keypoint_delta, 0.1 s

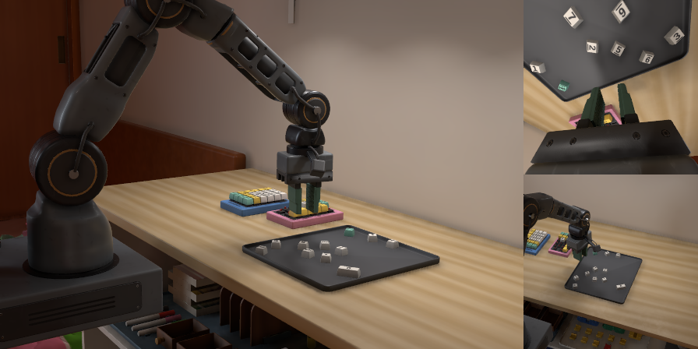R 86 332 1294, 0 100 0, -94 1 -35, 24. Base. Camera 407, 0 21 98, 100 -2 0

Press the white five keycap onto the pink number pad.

R502509476501500481495500515 B500500500
